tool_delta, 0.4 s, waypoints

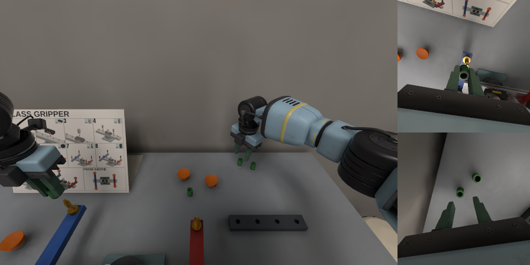R 172 467 462, -1 100 -1, 59 0 -80, 41. L -344 339 219, 0 100 -1, 100 0 0, 18. Base. Camera 538, 0 61 79, 100 0 0

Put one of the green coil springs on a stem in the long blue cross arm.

R511494510501501504500 L506509510499501500482 B500500500
